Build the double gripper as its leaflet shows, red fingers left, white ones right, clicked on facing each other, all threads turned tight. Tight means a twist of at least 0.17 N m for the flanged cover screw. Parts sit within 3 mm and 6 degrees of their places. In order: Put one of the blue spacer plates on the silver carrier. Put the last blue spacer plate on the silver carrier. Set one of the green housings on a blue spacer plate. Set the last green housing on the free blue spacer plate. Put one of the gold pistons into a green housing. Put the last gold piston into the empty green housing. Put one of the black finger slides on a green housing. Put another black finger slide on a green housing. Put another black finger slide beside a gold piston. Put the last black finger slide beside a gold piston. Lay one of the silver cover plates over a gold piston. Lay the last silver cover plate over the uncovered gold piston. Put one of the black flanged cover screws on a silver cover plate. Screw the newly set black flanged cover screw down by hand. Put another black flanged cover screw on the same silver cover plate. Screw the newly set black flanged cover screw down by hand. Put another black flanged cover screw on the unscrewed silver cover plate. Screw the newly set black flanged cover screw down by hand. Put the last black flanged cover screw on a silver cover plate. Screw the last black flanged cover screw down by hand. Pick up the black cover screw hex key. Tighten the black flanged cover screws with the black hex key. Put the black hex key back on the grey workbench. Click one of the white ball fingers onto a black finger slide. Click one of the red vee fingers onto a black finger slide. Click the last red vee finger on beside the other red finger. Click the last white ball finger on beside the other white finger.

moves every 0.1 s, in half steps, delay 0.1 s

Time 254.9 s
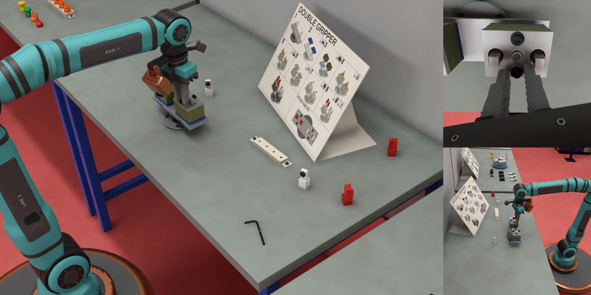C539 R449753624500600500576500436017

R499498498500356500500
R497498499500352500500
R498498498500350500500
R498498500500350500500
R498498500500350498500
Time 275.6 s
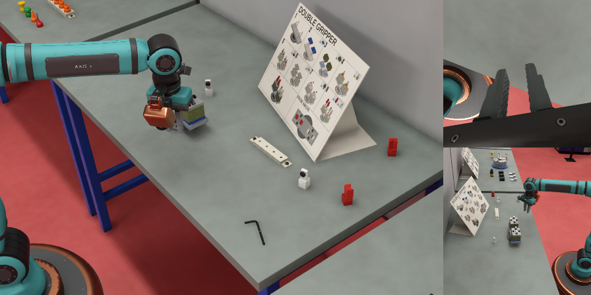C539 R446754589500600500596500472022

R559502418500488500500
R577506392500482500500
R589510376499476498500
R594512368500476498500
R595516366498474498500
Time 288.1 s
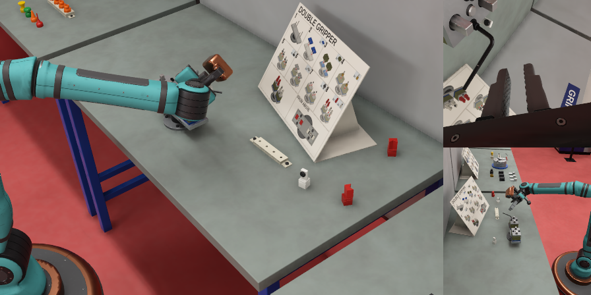C539 R463734626501532595435428525018

R492478502457440417500
R493478504457436420500
R491482506458432424500
R491484509458428428500
R490490512459424433500
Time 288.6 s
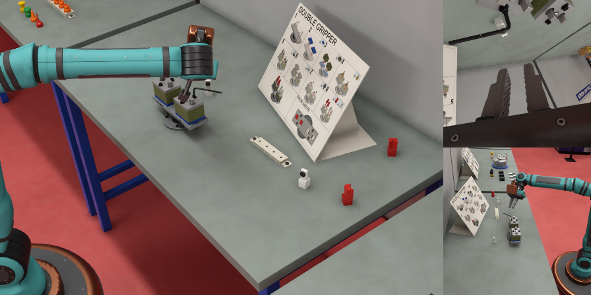C539 R462730626491562578401483502018

R491496515458420439500
R491506517457416444500
R491516516456414451500
R492526514455412458500
R493534507454410464500
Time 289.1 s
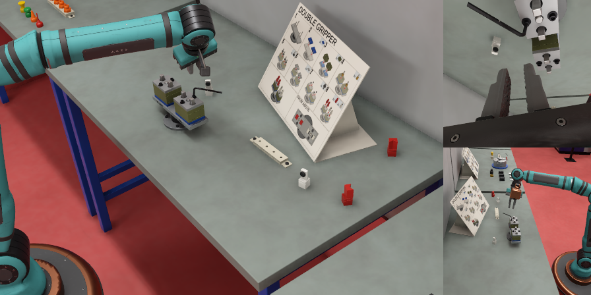C539 R460731629488586549416518448018

R493542502455408470500
R494546497454412477500
R497546495462428487500
R497542495470448495500
R496528495483470500500
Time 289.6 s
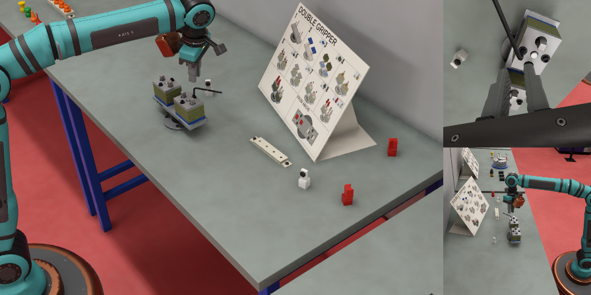C539 R460739630488598512466507406018

hold
R496502499496496501500
hold
hold
hold
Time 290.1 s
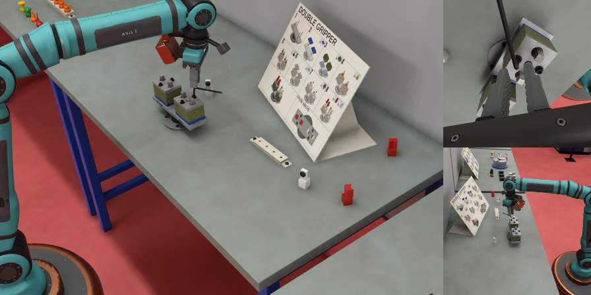C539 R459743629487599503478500402018

R500510500
R500522500
R500532500500502500500
R498532498
R498522498
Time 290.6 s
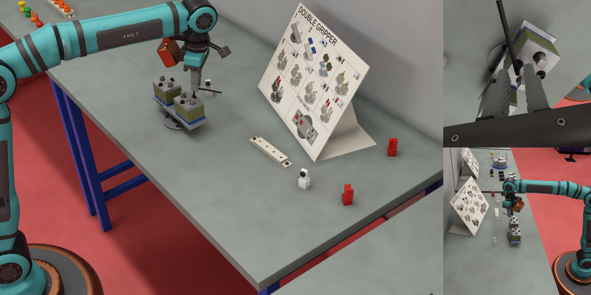C539 R460747629486599503478500403018

hold
R498502500
R498500500500500500482
hold
hold
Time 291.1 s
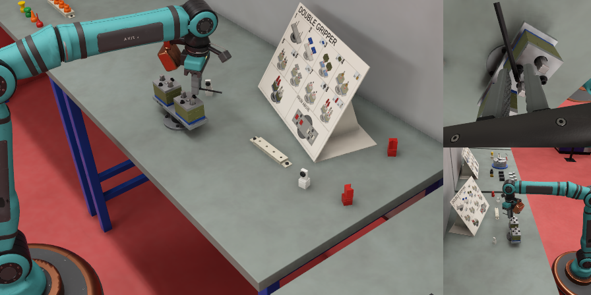C539 R460749629487599503477500403006

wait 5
R498498499
hold
hold
R495500497494530485500
R493498496490560474500
R493498496489586472500
R492500495492594484500
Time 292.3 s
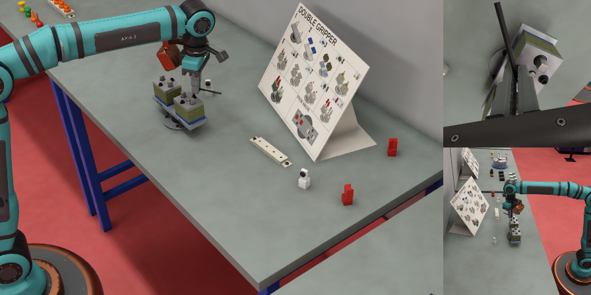C539 R459749629492600502466499406004

R493500495497596495500
R492500496500592500500
R494500497500570500500
R496500499500544500500
hold
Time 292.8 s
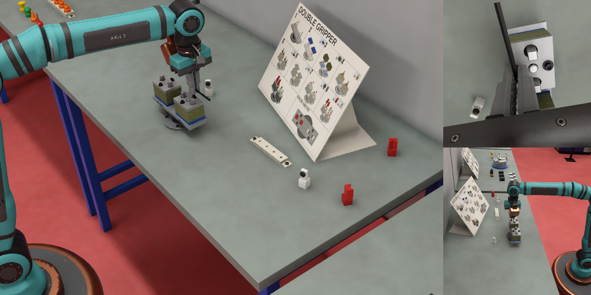C539 R459749628500600500417500444004

R497500501500508500500
hold
hold
hold
R496500500501518498500
R496500500501536498500
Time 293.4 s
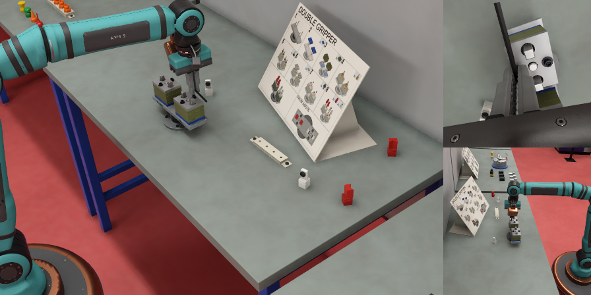C539 R458749628500600499413500451004

R494500499501552498500
R494500499500554500500
R496500500500544500500
R496500501500528500500
R498500500502514500500
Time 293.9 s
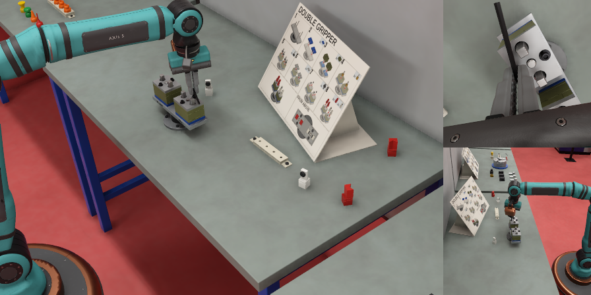C539 R458749628500600499402500478004

R498500500502506500500
hold
hold
R496500501500520500500
R496500501500536500500
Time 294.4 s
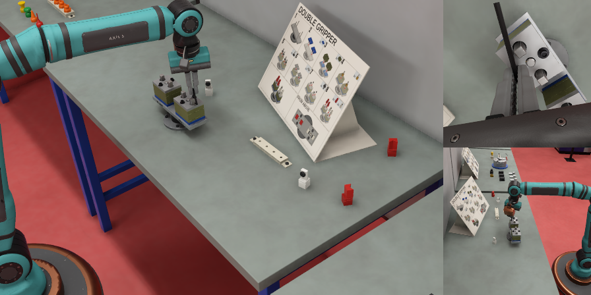C539 R458749628500600500401500484004

R494500501500552500500
R494500501502554500500
R496500500502544500500
R496500500502530500500
hold
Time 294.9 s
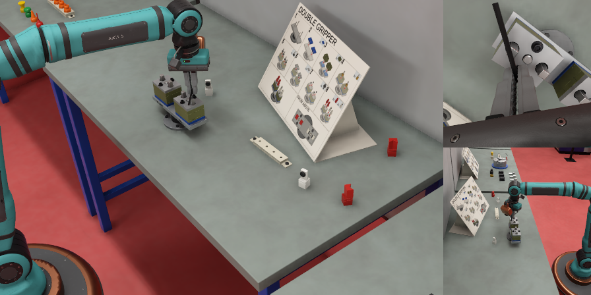C539 R457749628500600500401500514004

hold
hold
hold
R498500500500510500500
R498500500500516500500
R498500500500520500500
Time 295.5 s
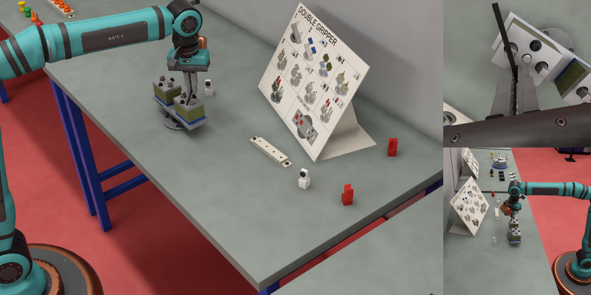C539 R457749628500600500402500519004

R498500500502518498500
hold
hold
hold
R498500501500502500500
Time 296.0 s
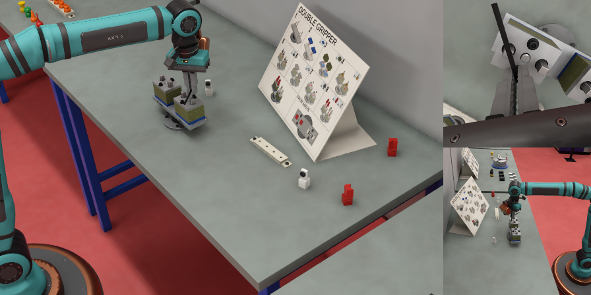C539 R457749628500600500404500528004

hold
hold
R498500501502510499500
R498500501502516499500
R498500501502520499500
R498500501500516500500
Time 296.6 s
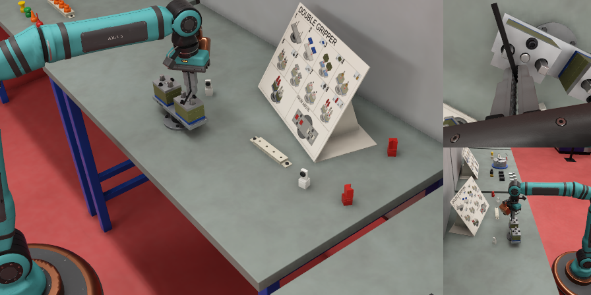C539 R457749628500600500405500532004

R498500501500512500500
hold
hold
hold
R498500501501510497500
R498500501501516497500
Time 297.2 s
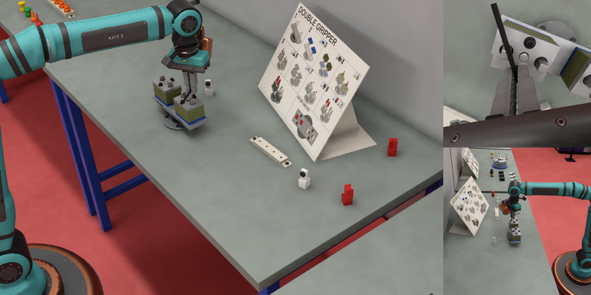C539 R457749628499600499407500538004

R498500501501520497500
R497500499502518499500
hold
hold
hold
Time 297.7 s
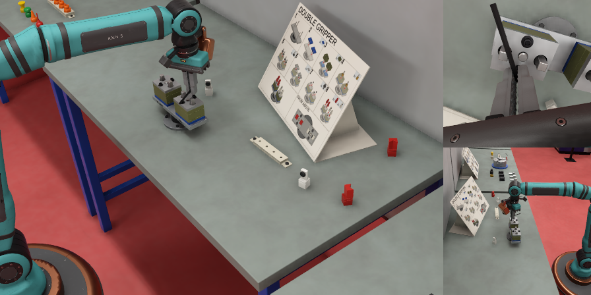C539 R457749628500600500411500546005

hold
R500500500500484500500
R500498500500466500500
R500498500500466500500
hold
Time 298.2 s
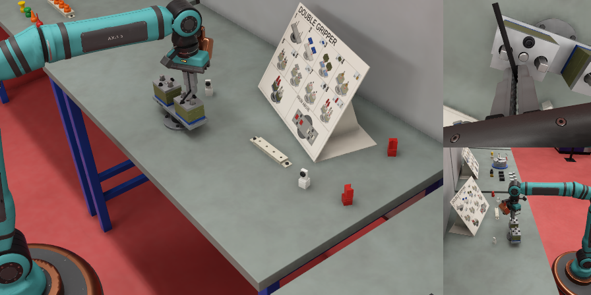C539 R457749628500600500407500537004

hold
R497498499500496500500
hold
hold
hold
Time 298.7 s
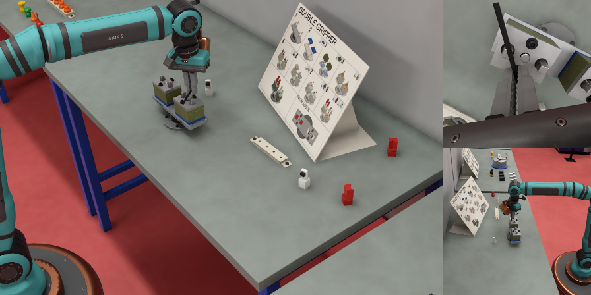C539 R457749628500600500405500531004

R497490499
R497482499
R497472499
R497466503499502498500
R485462519499504498500
R469462541500510500500
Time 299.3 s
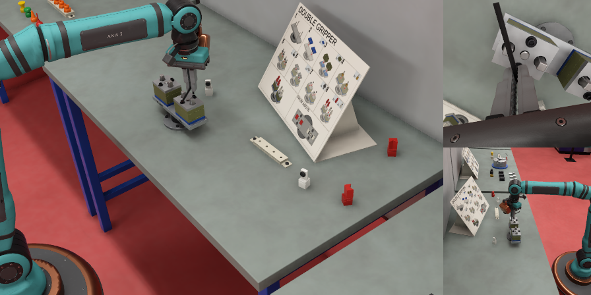C539 R457746628500600500405500531004

R448472572500516500500
R433484593500522500500
R423496608500524500500
R423502607502524499500
R437512585503518501500
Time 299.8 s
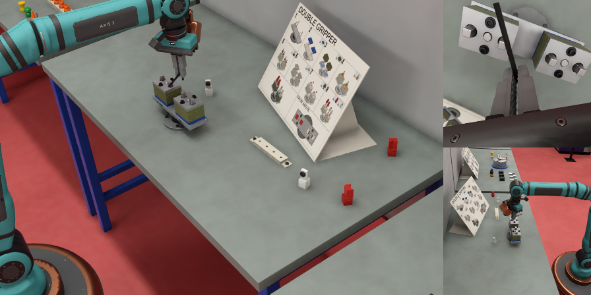C539 R448742642500600499409501541004

R455520558503514501500
R475518529
hold
hold
hold
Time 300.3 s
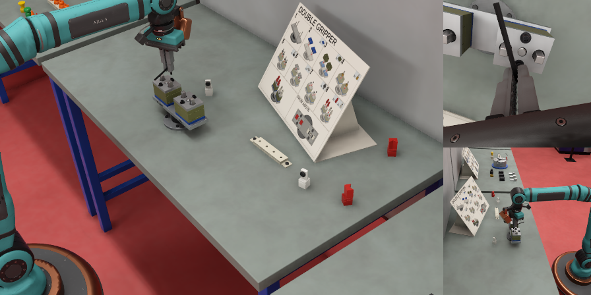C539 R439745654500600500413500549004

hold
R500508500
R500516500
R500518500
R497514499
R497510499
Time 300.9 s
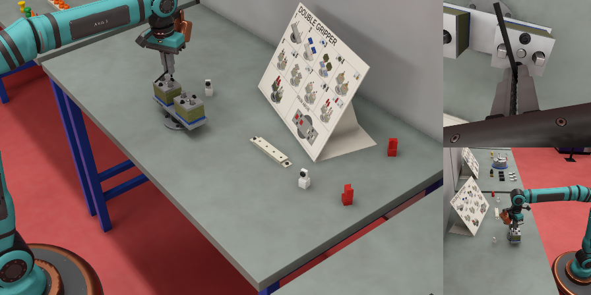C539 R439747654500600500413500549004

R497508499
R499508498
R499508498
hold
hold
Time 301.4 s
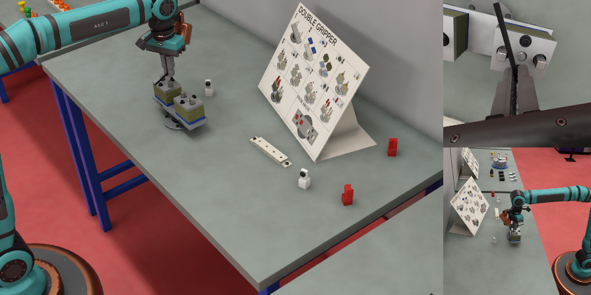C539 R439749654500600500413500549004

hold
R498502501502530499500
R497500502502562499500
R495500503502586499500
R495500504500596500500
R496500504500598500500
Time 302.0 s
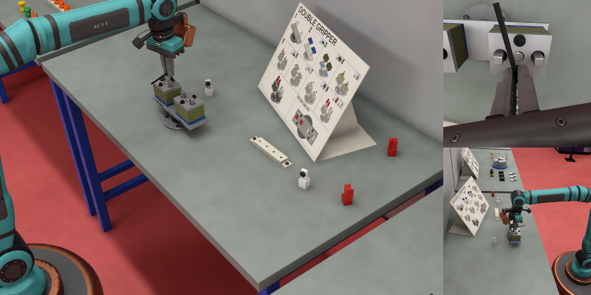C539 R439749654500600500428500569004

R496500505500594500500
R498500503501572498500
R497500503501546498500
R497500501501524498500
hold
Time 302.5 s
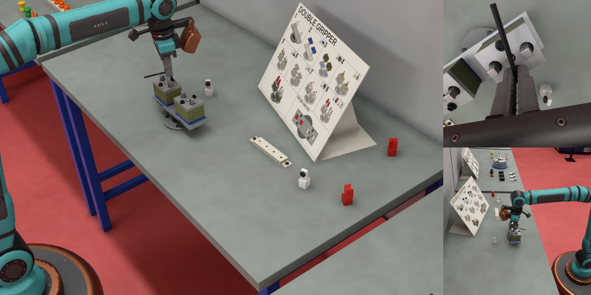C539 R438749655500600500475500597004

hold
hold
hold
R498500498500482500500
R498498498500466500500
R499498498500466500500
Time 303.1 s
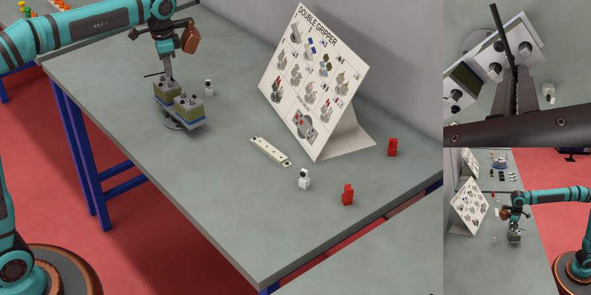C539 R438749655500600500477500597004

R499498498500478500500
hold
hold
hold
R498490499
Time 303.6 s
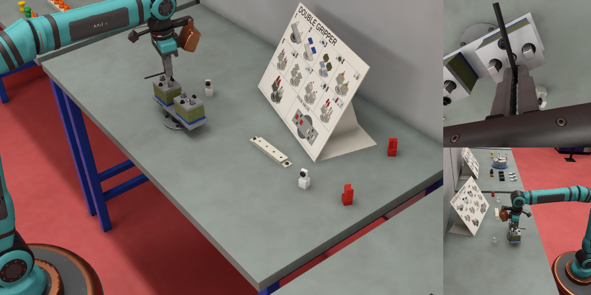C539 R438749655500600500463500593004

R498480499
R498472499
R494468498500504500500
R479476487500524500500
R462486476500546500500
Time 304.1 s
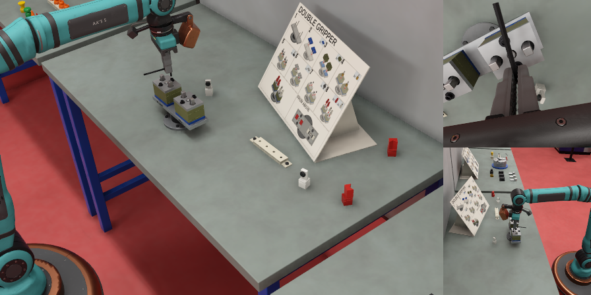C539 R438745655500600500464500593004

R452494469500556500500
R453498470500554500500
R467498479500536500500
R483500488500520500500
hold
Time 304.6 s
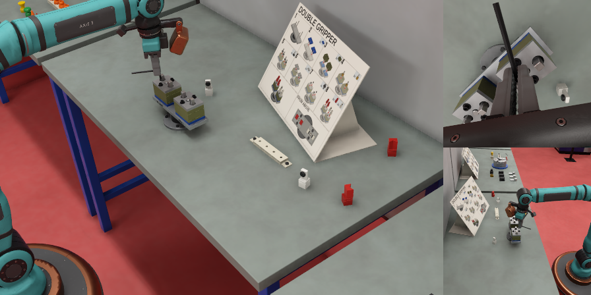C539 R430745650500600500495500600004

R498498498
hold
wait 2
R498508500
R498516500500500498500
R498518500
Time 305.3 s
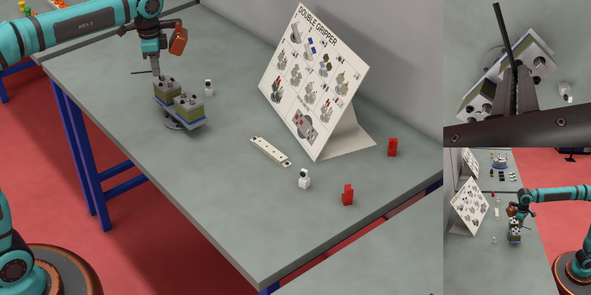C539 R430745649500600500497500600004

R498514498
R498510498
R498510498
R498510498
R498508500
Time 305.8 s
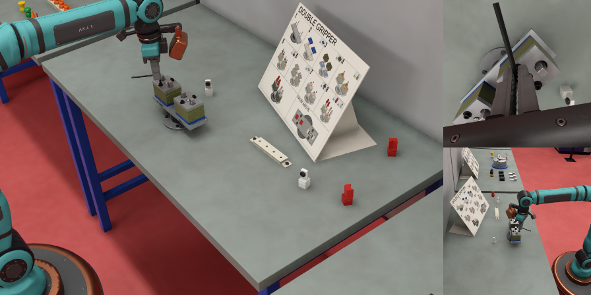C539 R430749649501600500497500600004

R498506500
hold
hold
R498500500502530500500
R500500502502562500500
R500498504502588500500
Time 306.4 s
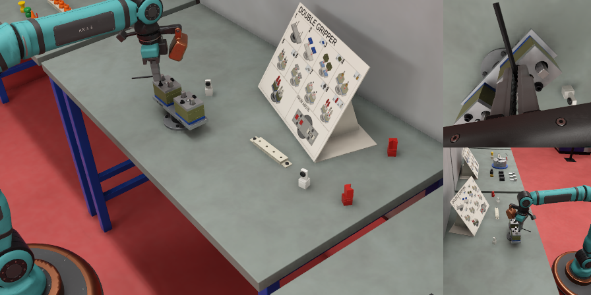C539 R430749650502600500503500600004

R500498504500596500500
R501498504500598500500
R501500504500594500500
R501500502500572500500
R501500502500544500500
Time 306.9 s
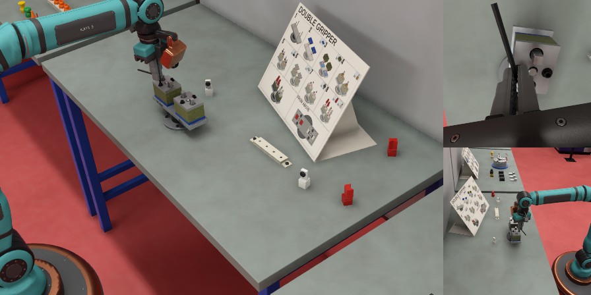C539 R430749650501600500563499578004

R500500500500522500500
hold
hold
hold
hold
R499500499499508499500
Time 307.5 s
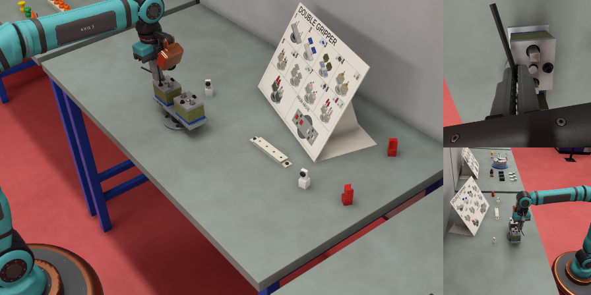C539 R430749651501600500573499569005

R500500500499516499500
R500500500499518499500
R500500500499516499500
R500500500500512500500
hold
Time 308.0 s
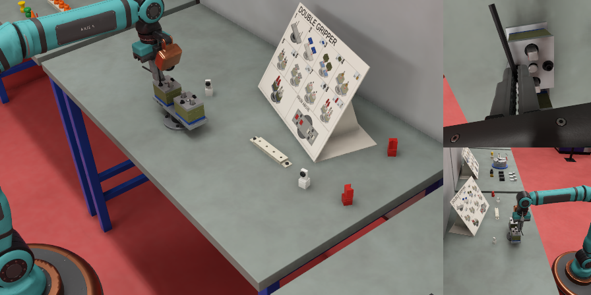C539 R431749651501600500578499563005

R498500499500504500500
hold
hold
R498498499500478500500
R497498498500460500500
R497498497500460500500
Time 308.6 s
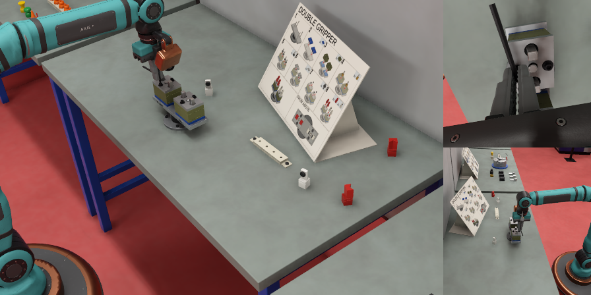C539 R431749651501600500576499565004

R497498497500474500500
hold
hold
hold
R497490500
R497480500498500501500
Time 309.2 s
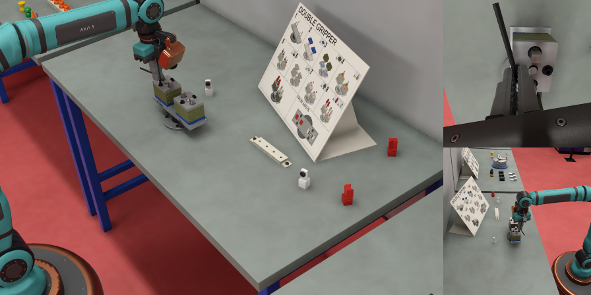C539 R430749650501600500565499576004

R497470500
R499466498498496501500
R503466492500478500500
R508468485500456500500
R515476477500426500500
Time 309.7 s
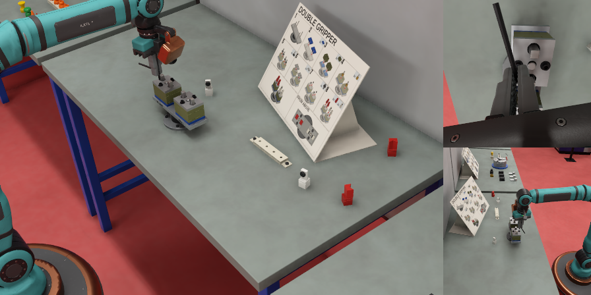C539 R430745650501600499563500577004

R517482473500404500500
R522490469500390500500
R522494470499384498500
R522496469500382498500
R522496469500380498500
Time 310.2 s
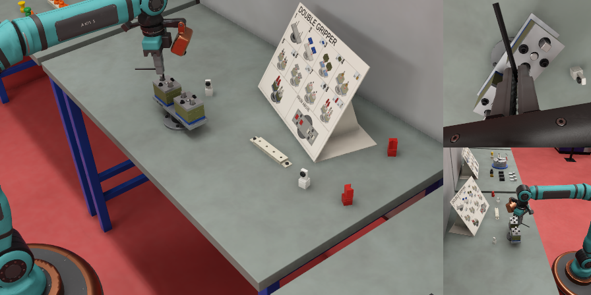C539 R434741646501600500506500600004

R522496468500380500500
R521496469500380500500
R522498468500380500500
R520498468500380500500
R521498467500380500500
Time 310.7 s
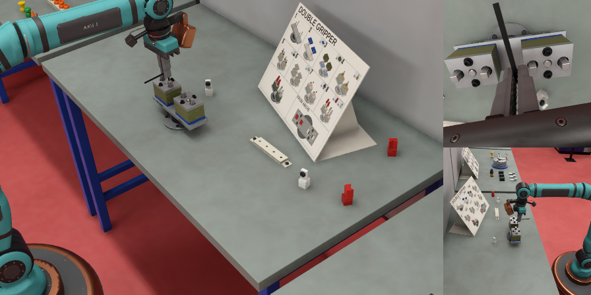C539 R439741639501600500430500571004

R521498468500382500500
R523498469500380500500
R522498468498380501500
R522498467498380500500
R521498467498380500500
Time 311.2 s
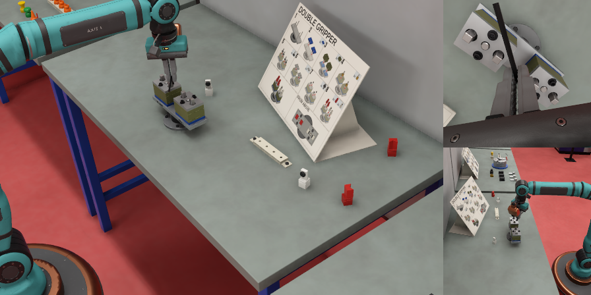C539 R443741633500600501400500496004

R521498468500380502500
R521500468499380502500
R520504470500382500500
R519508472500388500500
R516512476500408500500
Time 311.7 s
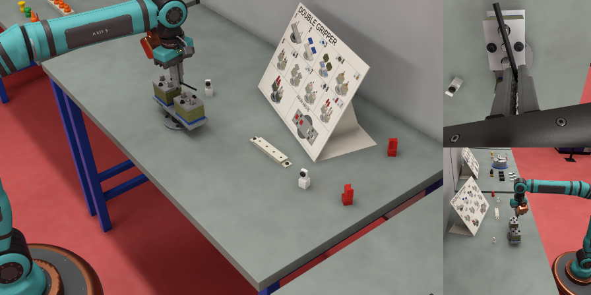C539 R448742627499600501436500423004

R510516482500434500500
R506514489499462498500
hold
hold
R498498500500498500500
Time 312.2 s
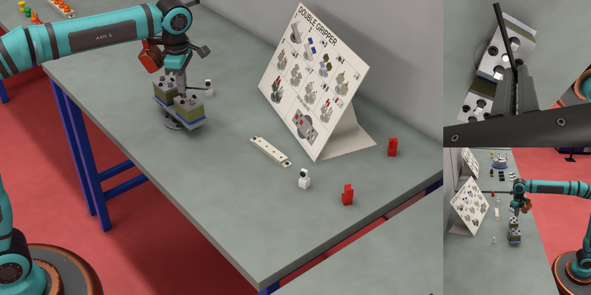C539 R451745623499600500477500403004

hold
hold
hold
R498506499
R498516499498500500500
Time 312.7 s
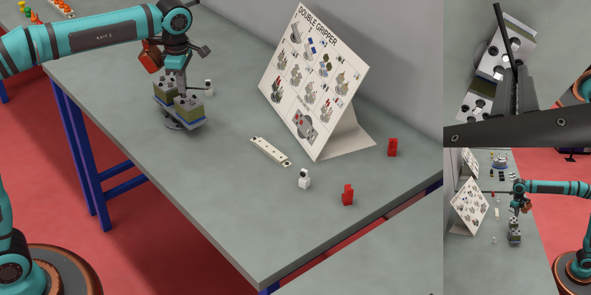C539 R451745624499600500478500403004

R498518499
R498516500
R498510500
R498508500
R498508499
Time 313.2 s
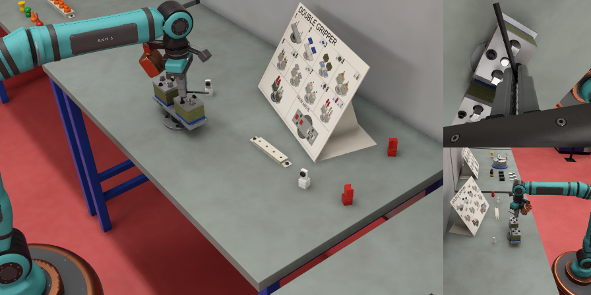C539 R451748624499600499478499403004

R498508499
hold
hold
hold
R498500499500528502500
R497500497500560502500
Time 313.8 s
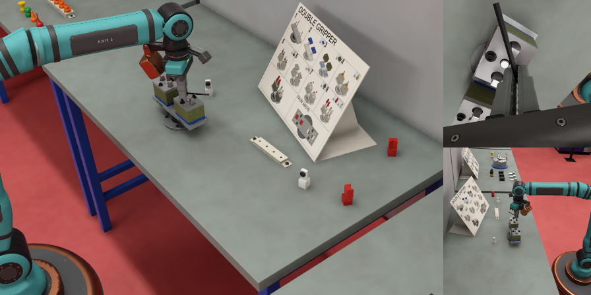C539 R451749623499600500477499403004

R495498495500586500500
R494498496500594500500
R494498496500598500500
R495498496500594500500
R495498497500572500500
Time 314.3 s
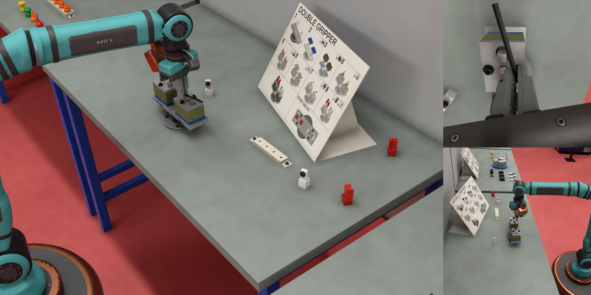C539 R450749623499600500428499430004

R496498499501544498500
R496498499501522498500
hold
hold
hold
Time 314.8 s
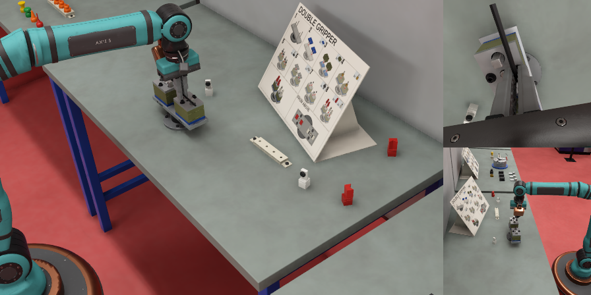C539 R450749622499600500413500451004

hold
R498498499502510501500
R498498499502516501500
R497498498502520501500
R496498498500516500500
R498498499501512498500
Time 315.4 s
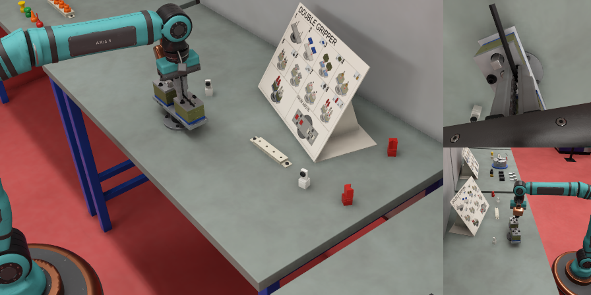C539 R450749622499600501410499457005

hold
hold
hold
R497498501500482500500
R499498502500462500500
